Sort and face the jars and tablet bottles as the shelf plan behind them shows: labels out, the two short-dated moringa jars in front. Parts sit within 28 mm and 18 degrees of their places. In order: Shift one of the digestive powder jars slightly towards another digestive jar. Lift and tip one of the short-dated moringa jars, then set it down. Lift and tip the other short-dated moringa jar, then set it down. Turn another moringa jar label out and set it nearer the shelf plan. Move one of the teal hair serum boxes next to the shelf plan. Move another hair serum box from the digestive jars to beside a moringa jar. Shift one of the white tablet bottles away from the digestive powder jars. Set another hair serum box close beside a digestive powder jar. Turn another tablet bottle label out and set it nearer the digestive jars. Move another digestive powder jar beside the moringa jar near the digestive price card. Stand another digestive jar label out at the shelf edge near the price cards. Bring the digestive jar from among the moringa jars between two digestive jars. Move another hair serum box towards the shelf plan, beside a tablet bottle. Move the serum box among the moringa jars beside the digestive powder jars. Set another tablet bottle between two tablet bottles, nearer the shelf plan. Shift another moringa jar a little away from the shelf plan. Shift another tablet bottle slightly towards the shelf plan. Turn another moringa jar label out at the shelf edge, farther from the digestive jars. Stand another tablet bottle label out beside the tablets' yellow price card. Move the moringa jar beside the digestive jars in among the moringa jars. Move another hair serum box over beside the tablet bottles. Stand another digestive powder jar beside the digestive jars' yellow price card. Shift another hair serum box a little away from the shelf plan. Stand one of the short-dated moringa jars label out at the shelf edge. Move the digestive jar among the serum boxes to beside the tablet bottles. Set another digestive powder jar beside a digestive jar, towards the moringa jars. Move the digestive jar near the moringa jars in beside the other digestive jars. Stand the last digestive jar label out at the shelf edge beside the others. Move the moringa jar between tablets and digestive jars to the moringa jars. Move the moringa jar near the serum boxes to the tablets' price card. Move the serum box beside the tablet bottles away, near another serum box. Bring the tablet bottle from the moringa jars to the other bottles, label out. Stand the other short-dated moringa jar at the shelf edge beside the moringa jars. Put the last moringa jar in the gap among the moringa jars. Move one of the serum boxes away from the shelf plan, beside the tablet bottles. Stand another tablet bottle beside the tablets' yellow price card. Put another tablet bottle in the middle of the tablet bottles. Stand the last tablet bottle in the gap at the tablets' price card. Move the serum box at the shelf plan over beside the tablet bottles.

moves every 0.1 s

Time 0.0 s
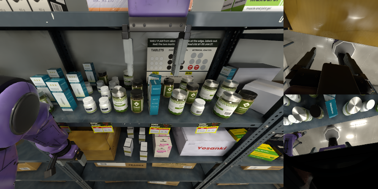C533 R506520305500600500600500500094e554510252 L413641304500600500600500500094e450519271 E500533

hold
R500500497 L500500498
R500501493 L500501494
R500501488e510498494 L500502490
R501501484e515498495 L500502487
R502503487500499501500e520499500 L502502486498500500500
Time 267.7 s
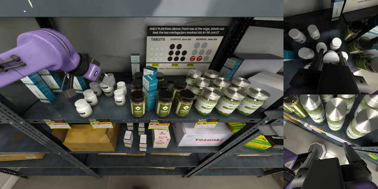C540 R597565294469585543581500558082e633586225 L461559338529578555588502452047e381543263 E500540

L504523454492503505500
L515526458492504504500
L527529465492504503500
L534530472492504502500
L532526481494503502500
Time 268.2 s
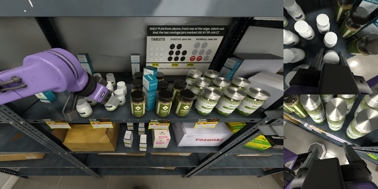C540 R597565294469585543581500558082e633586225 L469569323527585545585501447047e381542261 E500540

L525520489496503501500
L513514495
L504512498
L500508500
L499504500500500500511
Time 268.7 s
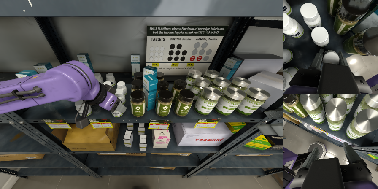C540 R597565294469585543581500558082e633586225 L475576320528587542584500445047e384540264 E500540

L500501500500500500500
hold
hold
hold
hold
hold
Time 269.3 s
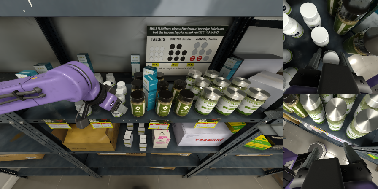C540 R597565294469585543581500558082e633586225 L475577320527587542584500445058e384540264 E500540

L500494501500497500500e501499502
L500487502501494499500
L500476504502489499500
L501469505502484498500
L500469508502483498500
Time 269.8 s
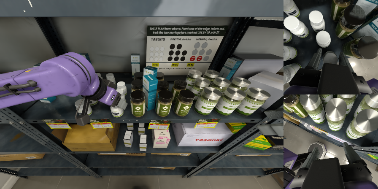C540 R597565294469585543581500558082e633586225 L475570321523586546590500456058e386536263 E500540

L499475513501483498500
L492482522501483498500
L483488532502481499500e510492504
L476492540502479499500
L472496545502476499500
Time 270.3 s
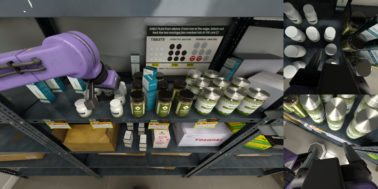C540 R597565294469585543581500558082e633586225 L470562332511584553599498483058e391530263 E500540

L470497548501474500500
L470498549500474500513e520491513
L472500547498475500500e523493517
L475503544496477499500e525495520
L482506538494479498500e526496521
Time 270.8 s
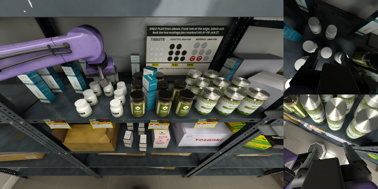C540 R597565294469585543581500558082e633586225 L458561353491585551598497522071e400526269 E500540

L490509531492482496500e526499521
L497509521493487496500e520500517
L500507512495491497500e513502512
L500504505498495498500e506501506
hold
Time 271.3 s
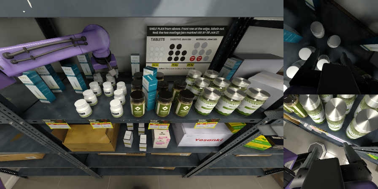C540 R597565294469585543581500558082e633586225 L455564362486590540591496541071e408526276 E500540

hold
hold
hold
L501501503499498499500
L501503506497496498500
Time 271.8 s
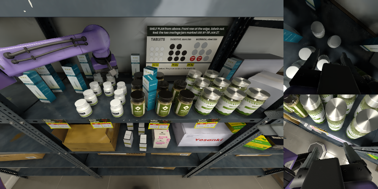C540 R597565294469585543581500558082e633586225 L455565362486590541591495542071e409526277 E500540

L501508511493490495500
L501512515490485493500
L501515517488480491500
L501517517487478490500
L499518515486477490500
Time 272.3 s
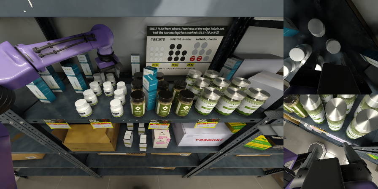C540 R597565294469585543581500558082e633586225 L455570368489597523577494563071e419529284 E500540

L497519512486477490500
L494517509488478491500
L492515507490481492500
L493511505493486494500
L495508503495491496500
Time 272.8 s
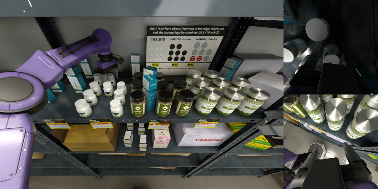C540 R597565294469585543581500558082e633586225 L453577373498600503553499585071e427537293 E500540

L497504501
L499501500499498500472
hold
hold
hold
